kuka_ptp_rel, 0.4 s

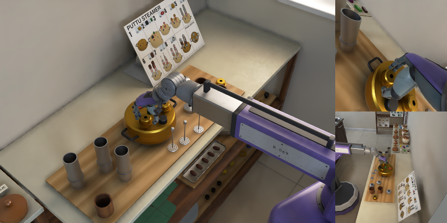R joints -22 88 128 8 -52 -15, 697 300 131, -1 -2 -100, 83 55 -1, 53, tips 15 13 122, 24 82 123, 6 82 123, -9 31 78, -19 33 70. Torso joints 700. Base. Camera -201 689 1148, 62 -33 -71, -48 -88 -1

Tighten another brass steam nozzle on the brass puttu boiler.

PTP_REL {A1 4.60, A2 0.29, A3 72.5, A4 20.64, A5 -24.13, A6 -51.20}
GRIP(53.8)
